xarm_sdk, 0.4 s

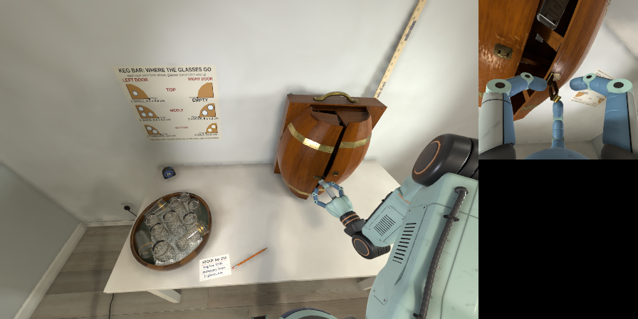R 470 -166 234, 97 23 0, -23 97 0, 40, tips 0 -28 132, 24 14 133, -24 14 132. Base. Head -3 43. Camera 53 206 784, 73 -4 -68, -5 -100 0
arm.set_servo_cartesian([470.3, -165.9, 233.7, -94.5, 89.8, -81.1])
arm.set_gripper_position(238)
arm.move_thumb(0.0, -27.8, 132.4)
arm.move_index(24.3, 13.9, 132.7)
arm.move_middle(-24.2, 13.7, 132.4)
base.move(0.0, 0.0, 0.0)
head.move(-2.8, 42.9)

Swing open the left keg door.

arm.set_servo_cartesian([491.5, -164.6, 234.1, -178.8, 87.4, -163.3])
arm.set_gripper_position(239)
arm.move_thumb(0.0, -27.7, 132.3)
arm.move_index(24.4, 14.1, 132.7)
arm.move_middle(-24.3, 13.8, 132.3)
